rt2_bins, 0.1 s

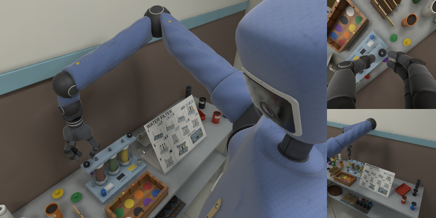R 716 -150 1112, 0 0 -100, 90 44 0, 31, tips 0 -28 177, 15 26 178, -15 26 178. Base. Camera 148 288 1822, 33 -74 -58, -91 -42 2

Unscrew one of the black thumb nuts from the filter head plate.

0 127 128 124 128 128 102 204 128 129 128 128 127 128 128 127 128 128 128 128
